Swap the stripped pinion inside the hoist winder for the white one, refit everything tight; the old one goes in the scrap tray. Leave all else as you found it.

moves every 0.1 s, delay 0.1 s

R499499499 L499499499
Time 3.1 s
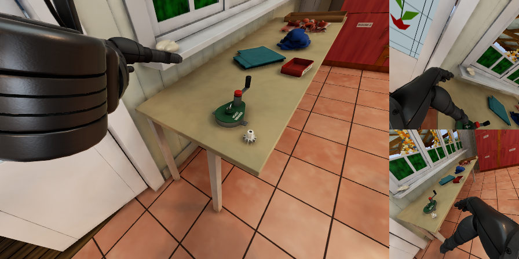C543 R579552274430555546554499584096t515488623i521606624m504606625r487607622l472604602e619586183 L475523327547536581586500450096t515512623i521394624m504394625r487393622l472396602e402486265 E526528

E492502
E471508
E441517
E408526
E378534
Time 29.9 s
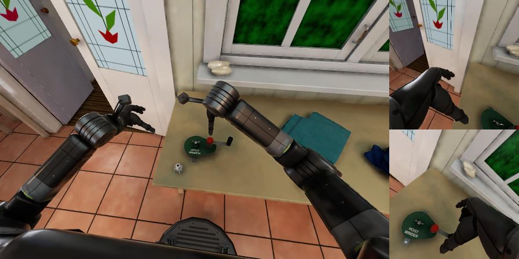C552 R516614351500600500518500598072t515488623i515605624m506544575r490540566l478539559e576598293 L452614352555577533551500414096t515512623i524395624m506394625r490460566l479461560e388608261 E507551

hold
hold
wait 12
R500506499t500503501i500492502e505497500
R500514499t500508502i500486502e509496500
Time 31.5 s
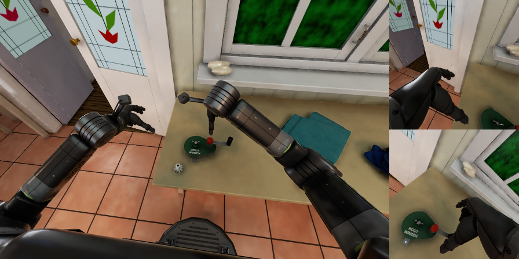C552 R516613351500600500518500598072t515488623i515605624m506544575r490540566l478539559e576598293 L452614352555577533551500414096t515512623i524395624m506394625r490460566l479461560e388608261 E507551

R501525499t500511501i500484501e509502495
R501532499500500501500t500511501i500488500e506510490
R501536499t500510500i500490500
R501534499t500510500i500488500
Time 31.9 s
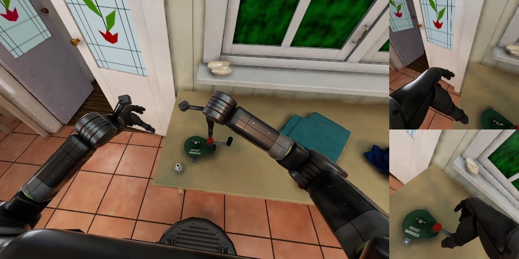C551 R516623351500600500518500598052t515499625i515588625m506544575r490540566l478539559e579599291 L452614352555577533551500414096t515512623i524395624m506394625r490460566l479461560e388608261 E507551

R500527499t500510500
R501518499t500510500i500496500
R501509499t500509500i500498500
Rt500502499i500494499m500500499
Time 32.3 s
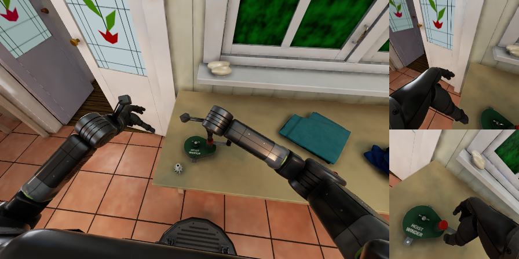C551 R516634351500600500518500598035t515510625i515577625m506544575r490540566l478539559e579604287 L452614352555577533551500414096t515512623i524395624m506394625r490460566l479461560e388608261 E507551

Rt501515498i502479496m500500497r500500497l501501498
Rt500501500i500501500m500499500r499500500l501500500
Rt499501500i499506501m500500501
Rr500500501
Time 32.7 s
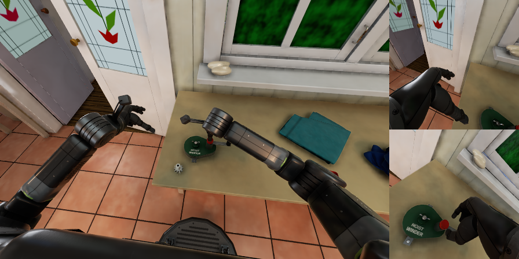C551 R516635351500600500518500598018t516521624i516565624m506544573r490540565l479539558e579604287 L452614352555577533551500414096t515512623i524395624m506394625r490460566l479461560e388608261 E507551

Rt500499500l500500501
Ri500501500 L502499499
hold
hold
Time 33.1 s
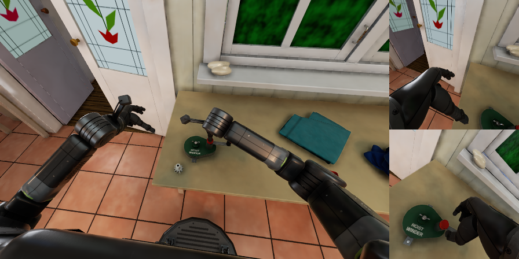C551 R516635351500600500518500598027t515517624i515576625m506544574r490540566l479539560e579604287 L452614352555577533551500414096t515512623i524395624m506394625r490460566l479461560e388608261 E507551

L501498499
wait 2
R501508500 L501499499
R501517500
R501525500
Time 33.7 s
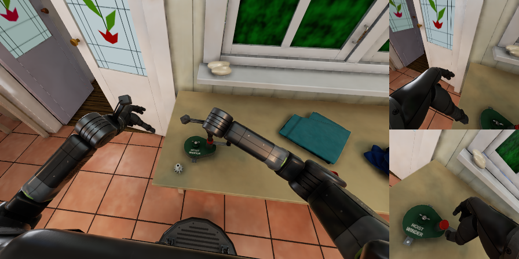C551 R516636351500600500518500598027t515518624i515576625m506544574r490540566l479539560e579604287 L452614352555577533551500414096t515512623i524395624m506394625r490460566l479461560e388608261 E507551

R501525500
R501520499
R500513499t500503500i500497500
R501506499t500505500i500495500e501500500
